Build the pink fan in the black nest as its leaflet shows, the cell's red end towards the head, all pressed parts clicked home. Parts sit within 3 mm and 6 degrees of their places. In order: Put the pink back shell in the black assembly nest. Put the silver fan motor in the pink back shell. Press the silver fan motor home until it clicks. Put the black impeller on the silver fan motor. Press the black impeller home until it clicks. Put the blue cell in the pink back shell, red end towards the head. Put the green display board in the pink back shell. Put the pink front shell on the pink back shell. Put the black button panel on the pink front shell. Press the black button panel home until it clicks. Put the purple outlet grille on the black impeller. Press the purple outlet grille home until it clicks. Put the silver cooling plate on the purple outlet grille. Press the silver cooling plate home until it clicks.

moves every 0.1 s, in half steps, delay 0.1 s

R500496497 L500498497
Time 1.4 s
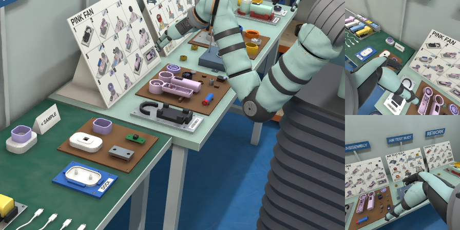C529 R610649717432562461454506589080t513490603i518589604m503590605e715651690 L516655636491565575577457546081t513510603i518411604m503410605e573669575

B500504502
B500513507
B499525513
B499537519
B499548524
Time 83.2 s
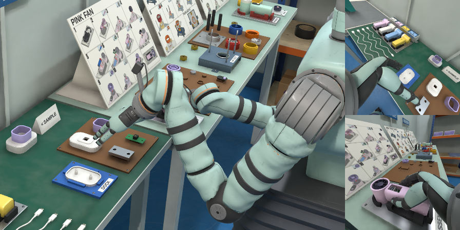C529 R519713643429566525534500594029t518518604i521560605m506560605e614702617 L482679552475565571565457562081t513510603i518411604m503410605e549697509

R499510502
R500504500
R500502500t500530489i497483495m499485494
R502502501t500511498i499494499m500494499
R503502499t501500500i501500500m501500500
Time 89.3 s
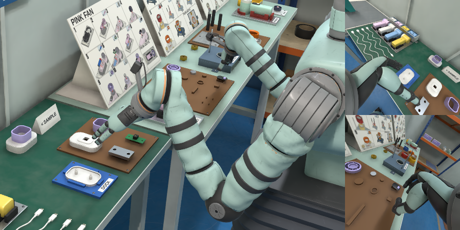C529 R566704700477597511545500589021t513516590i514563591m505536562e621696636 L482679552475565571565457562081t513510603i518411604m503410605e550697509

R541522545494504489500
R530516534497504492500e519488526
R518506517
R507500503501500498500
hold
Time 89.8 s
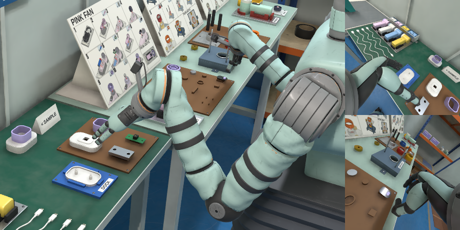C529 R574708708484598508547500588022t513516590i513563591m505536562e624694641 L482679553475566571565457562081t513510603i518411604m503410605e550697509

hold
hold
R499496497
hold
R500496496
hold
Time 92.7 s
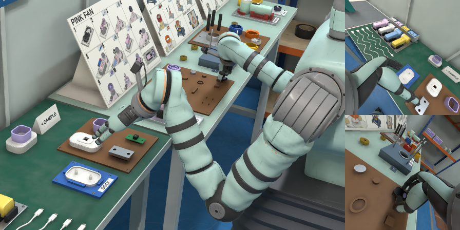C529 R567720713485599508548500588011t514522591i515554592m505536562e623692645 L482679552475566571565457562081t513510603i518411604m503410605e550697509

Rt500500499i500499500
Rt500503498i500497498m500500498
Rm500500497
Rt500504499i501496498
Rt500504499i501494498m500500497
Rt500505499m500500497
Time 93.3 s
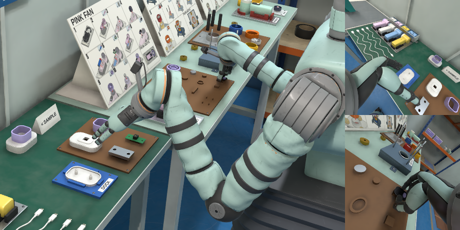C529 R567721712485599508548500588010t514523590i515555591m505537560e623692645 L482679552475566571565457562081t513510603i518411604m503410605e550697509

Rt500505498i501493498
R501498498t500506497i501493497m500500497
Rt500507497i501492497
R501494498t500508497m500500498
R501488498i501491496m500501498e502496505
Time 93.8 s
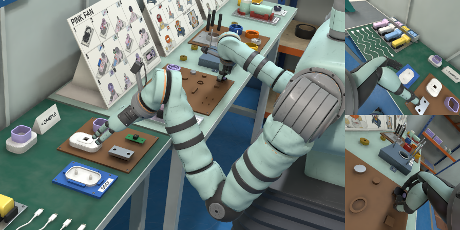C529 R567720712485599508548500588010t514523591i514554592m505537555e622692645 L482679552475566571565457562081t513510603i518411604m503410605e550697509

R500478496t500509496i502490495
R497468492m500501498
R490462484
R481460474500498500500
R472458461
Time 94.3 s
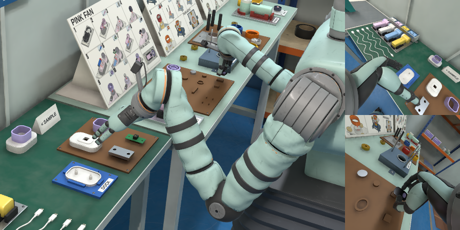C529 R565713709485599508547500588011t514523591i515554592m505538553e619693643 L482679552475566571565457562081t513510603i518411604m503410605e550697509

R464460450500498500500
R455464439e453510469
R451470431500496500500e450508466
R448476427e447508458
R446482426500496500500e446504455
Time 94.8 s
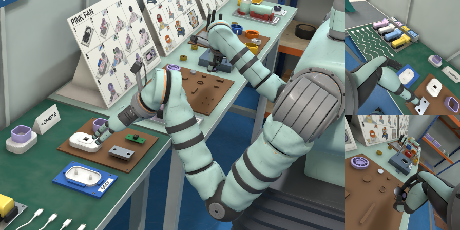C529 R553704693484598508545500589011t514523591i515554592m505538553e606695634 L482679552475566571565457562081t513510603i518411604m503410605e550697509

R446488426e450502455
R446492426498498499500e455500455
R444494425498496499500e457498456
R444496425500496500500e459496455
R446498426500496500500e464494454
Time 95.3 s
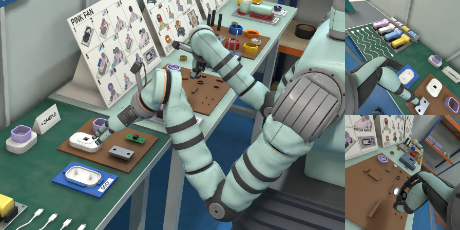C529 R537703672484599507542500591011t514523591i515554592m505538553e594696621 L481679552475566571565457562081t513510603i518411604m503410605e550697509

R447498425e466490460
R447502425497496501500e471490473
R447504429e474490486
R453506436499496502500e476490491
R458506443e478488494
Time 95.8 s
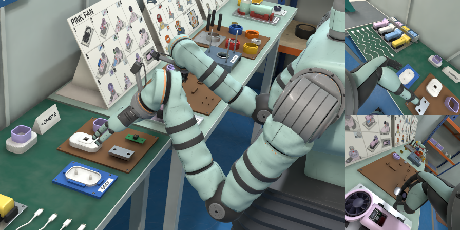C529 R522704653484599506539501592011t514523591i515554592m505538553e586693614 L481679552475565571565457562081t513510603i518411604m503410605e550697509

R466506451e482488496
R474504461498498499500e483490499
R488502479
hold
R502496501499500502500
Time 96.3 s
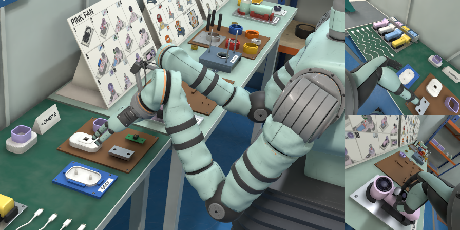C529 R516706644485599505538501592011t514523591i515554592m505538553e583691612 L481679552475565571565457562081t513510603i518411604m503410605e550697509

hold
R503498499
R504504500500500504500
R504508500501500507500
R504510500
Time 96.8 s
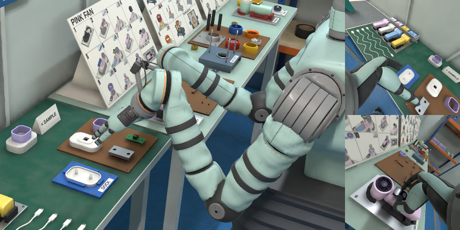C529 R516707644481598506538502592011t514523591i515554592m505538553e585692614 L481679552475565571565457562081t513510603i518411604m503410605e550697509

R504510502
R502506501499500502500
hold
hold
Rt500507497i501492497
Rt500502499i500497499
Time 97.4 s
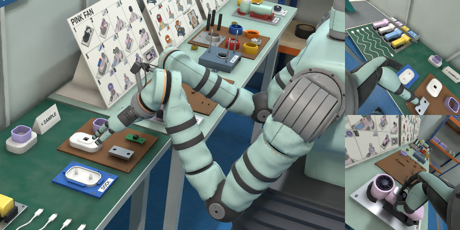C529 R517709645480598506538502592011t514523591i515554592m505538553e586692615 L482679552475565571565457562081t513510603i518411604m503410605e550697509

Rt500499500i500501500
Rt500498500
Rt500497500i500503500
Rt500497500i500503500
Rt499496500i499506500m500500501
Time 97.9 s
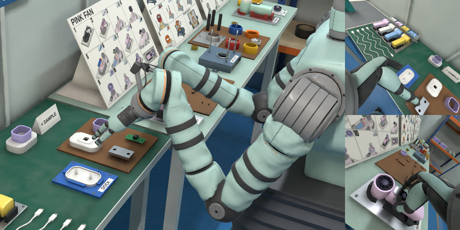C529 R517709645480598505538503592014t514520591i515556591m505538553e586693615 L481679552475565571565457562081t513510603i518411604m503410605e550697509

Rm500499505
Rt499499500m500498506
Rm500499506
Rm500500505
R498490499
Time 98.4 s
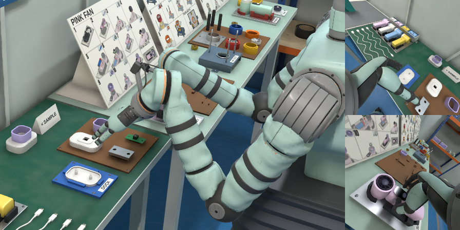C529 R517709645480598505538503592018t513518591i514561591m505536559e586693615 L481679552475565571565457562081t513510603i518411604m503410605e550697509

R496484500t500503500i500497500m500500503
R497486501t501505500i501492500
R502494501i501495500
Ri501495500
Ri500496500
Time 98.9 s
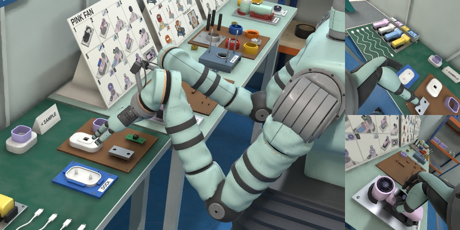C529 R516707645480598505538503592011t514522591i515556592m505536563e585692614 L481679552475565571565457562081t513510603i518411604m503410605e550697509

Rt500502500i500496500
Rt500502500
Rt500503500
hold
Rt500501499i500497499m500500499
Ri500499500
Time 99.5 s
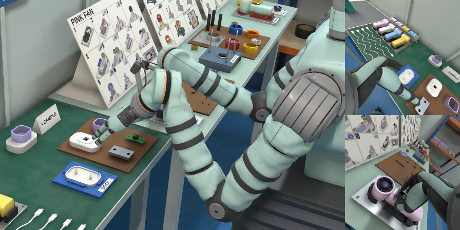C529 R516707645480598505538503592005t514526590i515550591m505536562e585692614 L481679552475565571565457562081t513510603i518411604m503410605e550697509

Rt500501499i500498499
Rt501505498i501496498m500500498
Rt501500500i500499500m500500501
Rt500501501i500502501
hold
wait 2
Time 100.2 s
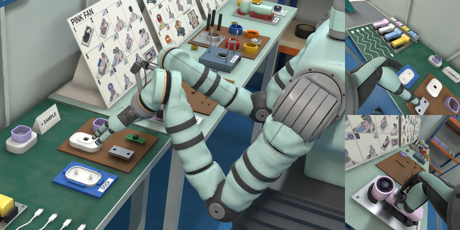C529 R516707645480598505538503592003t515528591i515551592m505536563e585692614 L481679552475565571565457562081t513510603i518411604m503410605e550697509

hold
R504496502
hold
R502498501
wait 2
R503504499
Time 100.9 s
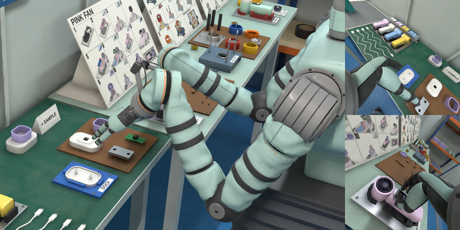C529 R516707645480598505538503592003t515528591i515551592m505536563e585692614 L481679552475565571565457562081t513510603i518411604m503410605e550697509

R503512499e504502497
R502514501e503502495
R500516500t500499500e503502499
hold
R500514500
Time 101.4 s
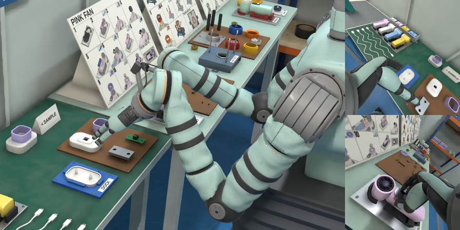C529 R516709645480598506538502592003t515528589i516551590m505536563e585692613 L482679552475565571565457562081t513510603i518411604m503410605e550697509

Rt500503500i500497500m500500499
Rt500507499i500494499m500500497
R500510500t501508498i501493498
R500502500m500500497
R501488498m500500497
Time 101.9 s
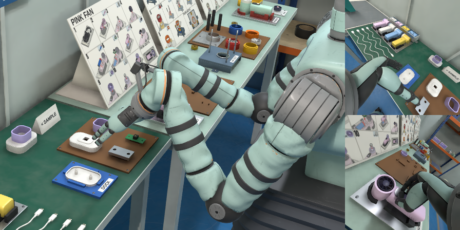C529 R516709645480598505538503592000t516534587i516546588m505536560e585692613 L482679552475565571565457562081t513510603i518411604m503410605e549697509

R501472498t500500501i500499501e492494503
R503462499t499493503i499506503m500501503e488492508
R503464499t499493503m500500505e488492503
R503474499i499505502e489492499
R503486499m500500502
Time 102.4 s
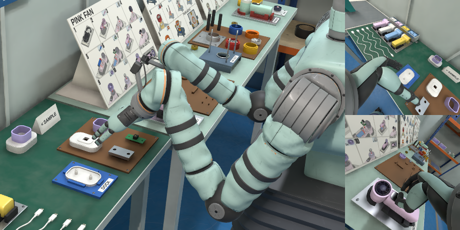C529 R516702645480598505538503592002t515529590i516550591m505536562e583691613 L482679552475565571565457562081t513510603i518411604m503410605e550697509

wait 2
Ri500501501
Rt500496505i498506507
Rt500485512i497519513
Rt499472514i497531512
Rt499470509i500528506
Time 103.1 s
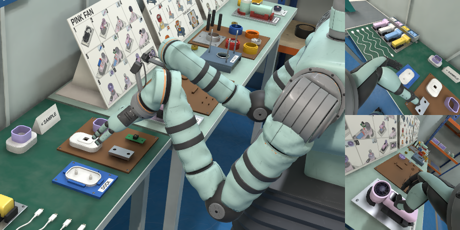C529 R516702645480598505538503592018t515519599i513563602m505536563e583691613 L481679552475565571565457562081t513510603i518411604m503410605e550697509

Rt499476502i501519499
Rt499487498
Rt499494498
hold
hold
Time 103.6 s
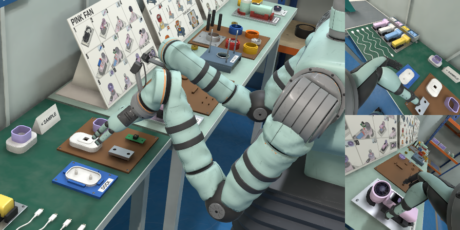C529 R516702645480598505538503592058t513490603i513586605m505536563e583691613 L481679552475565571565457562081t513510603i518411604m503410605e550697509

hold
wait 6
R510494522502498505500t500510502i500495501
R519494549505496513500i500495501e530512534
R528494573507496519500t500509501i500496500e547516551
R535492587510496522500t500505500i500500499e561512577
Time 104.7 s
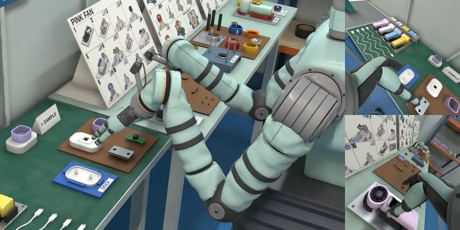C529 R518701652474596507536503593048t513497605i513579607m505536563e589693620 L481679552475565571565457562081t513510603i518411604m503410605e550697509

R536494594511494525500t500504500i500502499e575504595
R537496597511494525500i500503498e582494598
R537496597509494524500i500504498e587484593
R535496596509494524500i500504498e588474585
R537498597510494527500t500502500i500505499e590468577
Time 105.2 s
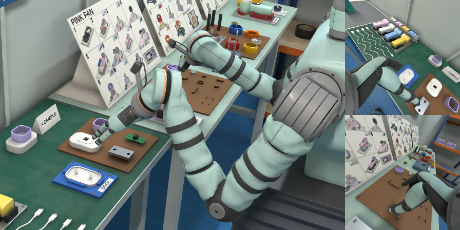C529 R527700679453587514531502595042t513502605i513577607m505536563e611690645 L482679552475565571565457562081t513510603i518411604m503410605e550696509

R537500597510494527500t500508500i500499500m500500498e587464565
R536504594508494526500t500499500i500503498m500501500e577462552
R535508591508494526500m499500500e570462539
R533516586507494523500i500501499m500500501e557468529
R531522581508496521500t500499500i500501500e544476518
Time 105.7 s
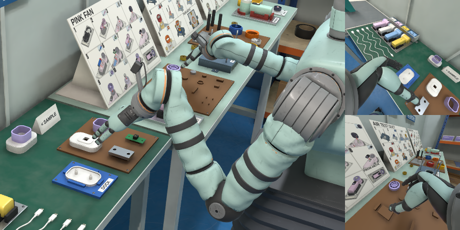C529 R535702706433572517525501597042t513503605i513579605m505537562e632681658 L482679553475565571565457562081t513510603i518411604m503410605e550696509

R527522565507496519500t500507500i500494501m500500499
R520518547505498513500t499500500i500499500m500500499
R511510525501500507500t500502500i500498500
Rt500507500i500493500m500500499
R503498499t500499500i499501500m500500501
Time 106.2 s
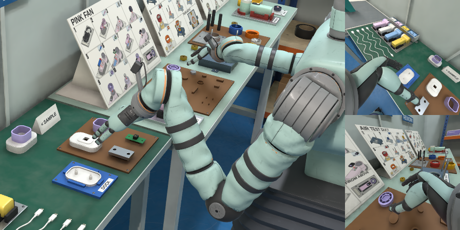C529 R539707719424563517522500598039t513505605i513577606m505537562e636678660 L482679553475566571565457562081t513510603i518411604m503410605e550697509

Rt500504500i500495500m500500499
R499498497t500494499i500503499m500500501
R488504501i500502499
R475510506t500495500
R460516510502500501500
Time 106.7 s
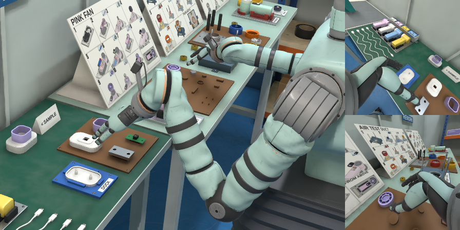C529 R538708720424563517522500597040t513504604i513576605m505537562e633679660 L482679552475566571565457562081t513510603i518411604m503410605e550697509

R452520513t500499500
R457522513
R464522510e453498500
R478522505
R490522502
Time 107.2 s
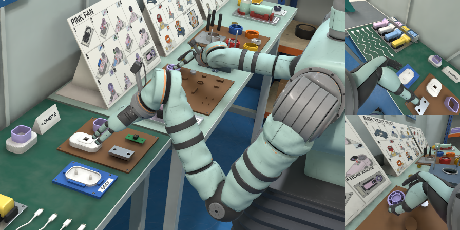C529 R526715724424563517522500598042t513502604i513576605m505537562e620680660 L481679553475566571565457562081t513510603i518411604m503410605e550696509

R496518498
R499512497
R501506498
hold
hold
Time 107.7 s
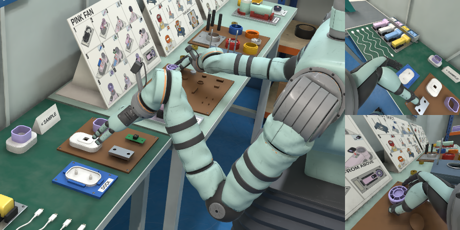C529 R525720724424563517522500597042t513502604i513576605m505537562e618681658 L482679552475566571565457562081t513510603i518411604m503410605e550696509

Rt500503500i500496500
Rt500505500i500494500
Rt500505500
Rt500504500i500494500
Rt500504500i500495500
Rt500504500i500495500
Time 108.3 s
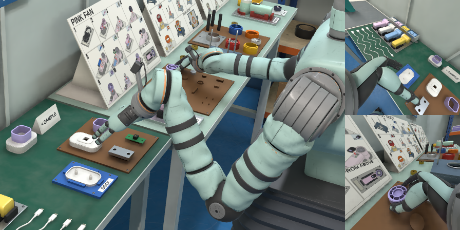C529 R525720724424563518522500597033t513507604i513569605m505537562e618681658 L482679552475566571565457562081t513510603i518411604m503410605e550696509

Rt500504500i500495500
Rt500503500i500496500
Rt501507500i501493500m500500498
Rt501511500i501489499m500500497
hold
Rt501512499i501488498m500500497
Rm500500497
hold
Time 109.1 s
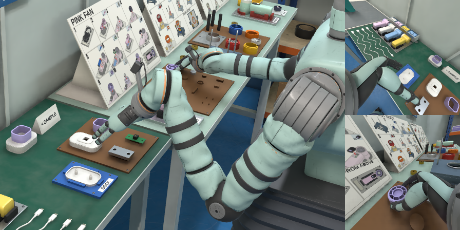C529 R525720724424563518522500597029t513509605i513566605m505537558e618681658 L482679552475566571565457562081t513510603i518411604m503410605e550696509

Rm500500497
hold
hold
R500494496t500512499m500500498
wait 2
Rm500501499
hold
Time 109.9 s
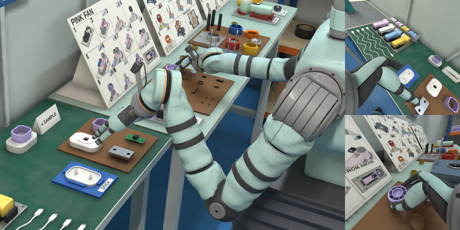C529 R525720724424563518522500597030t513509605i513566605m505538553e618681658 L482679552475566571565457562081t513510603i518411604m503410605e550696509

hold
R502478496
R501462494
R498450481
R493444464e512498503
R486444440e509506495
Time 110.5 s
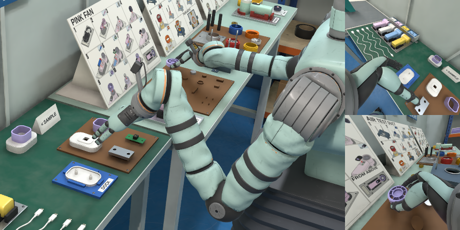C529 R524710720424563518522500597030t513509605i513566605m505538553e621680659 L482679552475566571565457562081t513510603i518411604m503410605e550697509

R482448421500498500500
R479456408
R476464400499498502500e487528465
R473474397e483530461
R474486395e477532454
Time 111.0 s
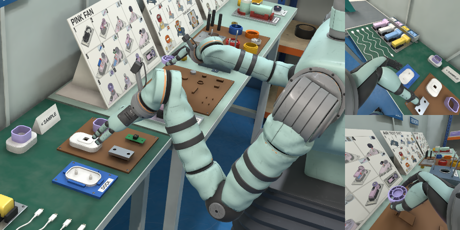C529 R519700695424563516521500598030t513509605i513566605m505538553e619687651 L482679552475565571565457562081t513510603i518411604m503410605e550696509

R475492393500498500500e473534448
R473496392e473530445
R474498395499498502500e473528445
R476500396499498502500e473524445
R477504399e473520445
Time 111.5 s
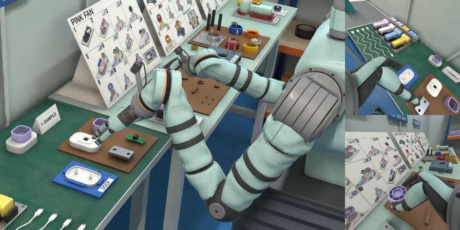C529 R512700667423562515520501598030t513509605i513566605m505538553e612695636 L482679552475566571565457562081t513510603i518411604m503410605e550697509

R479508408500498500500
R483510424
R488508441500498500500
R495502469
hold
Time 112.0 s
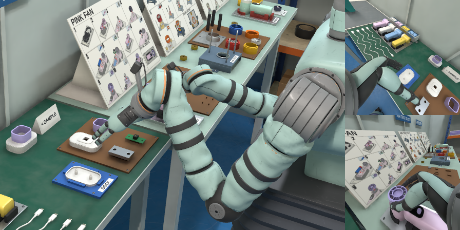C529 R507702648423562514519500598030t513509605i513566605m505538553e607698625 L481679552475565571565457562081t513510603i518411604m503410605e550696509

hold
R502498501
hold
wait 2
R502498501
hold
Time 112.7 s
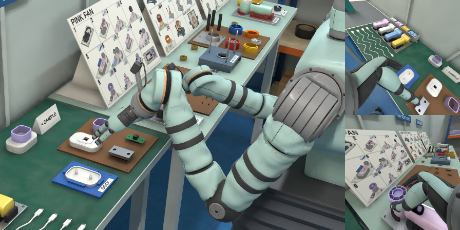C529 R507703648423562514518501598030t513509605i513566605m505538553e607698625 L481679552475565571565457562081t513510603i518411604m503410605e550696509

hold
R503498499
hold
R501500498499500502500
R501506498
R503510499
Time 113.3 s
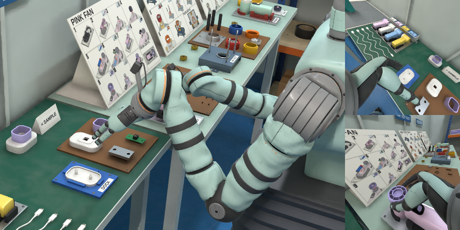C529 R507704649423562514518501598030t513509605i513566605m505538553e608698625 L482679552475565571565457562081t513510603i518411604m503410605e550696509

R502512501
R502508501
R501502498
hold
hold
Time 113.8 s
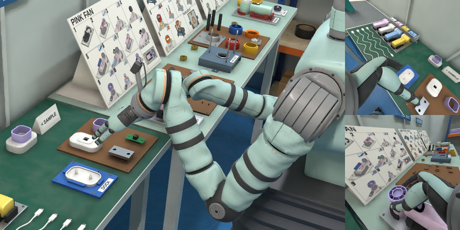C529 R507706649423562514519501598031t513509605i513567605m505538553e608699625 L482679552475565571565457562081t513510603i518411604m503410605e550696509

hold
Rt500506500i500494500
Rt500499500i500499500
Ri500501500
Rt500498500i500501500
Rt500498500i500502500
Rt500497500i500503500
hold
Rt500499500i500503500m500499503
R503492499t500501500m500499506e498498508
R503482499m500499506
R500478500m500500505
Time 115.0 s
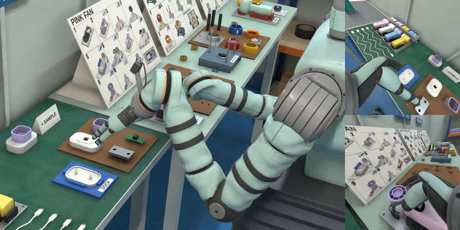C529 R507705649423562514519501598036t513506605i513572605m505537557e608698626 L482679552475565571565457562081t513510603i518411604m503410605e550697509

R498478499m500500504
R499482497
R499488497499500502500
hold
hold
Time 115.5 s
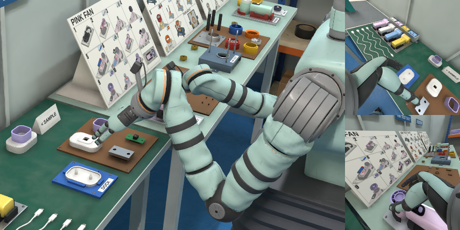C529 R506701648422561513518502598035t513506605i513572605m505536562e606698625 L481679552475565571565457562081t513510603i518411604m503410605e550697509

Rt500504500i500495500
Rt500510500i500489500
Rt500510500
R503498499t500504500i500495500
Rt500503500i500498500
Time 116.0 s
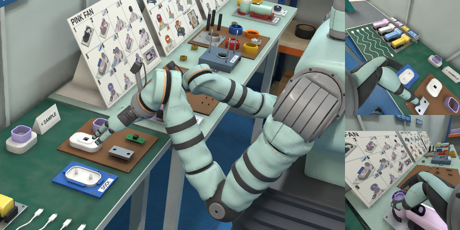C529 R507701648422561514518502598022t513515605i513562606m505536562e607698625 L481679552475565571565457562081t513510603i518411604m503410605e550697509

Rt500500499i500497499
Rt500505499i500493499m500500499
Rt500501500i500499500m500500501
Rt500504500i500497500m500500499
Rt499500500i500503500m500500501
hold
Rt500499500
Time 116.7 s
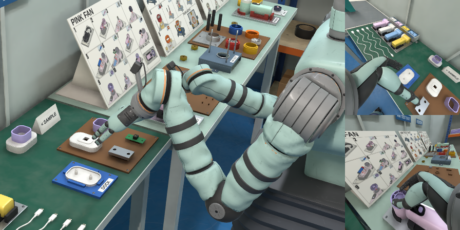C529 R507702648422561514518502598017t513518604i513559605m505536562e607698625 L481679552475565571565457562081t513510603i518411604m503410605e550697509

hold
R502500501
R500506500
R501510498
R501514498
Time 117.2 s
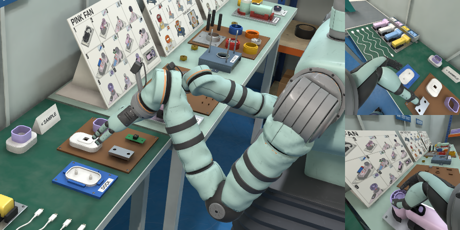C529 R507702649422561514518502598019t514518604i513562605m505536562e607698625 L482679552475565571565457562081t513510603i518411604m503410605e550697509

R498520499t498501500i499500500
R496522500t497505499i500495499m500500499
R496522500t496509499i499492499m500500497
Ri500490499
Rt495510498i499489498m500500497
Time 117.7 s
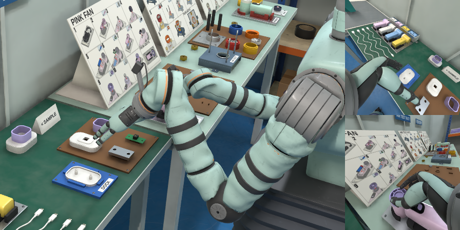C529 R507704648421560514518501598018t519519604i515563605m505536560e608698626 L482679552475565571565457562081t513510603i518411604m503410605e549696509

Rm500500497
hold
R493514501
R493502501m500500497e493498506
R493490501
R494476499
